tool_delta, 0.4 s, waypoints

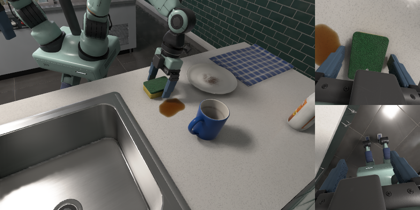R -464 253 518, 0 100 0, -97 0 26, 94. L 33 403 490, -22 97 -13, -50 0 87, 94. Camera 1335, 5 71 70, 100 -7 0

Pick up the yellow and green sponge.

R500500500 L500500499500500500460
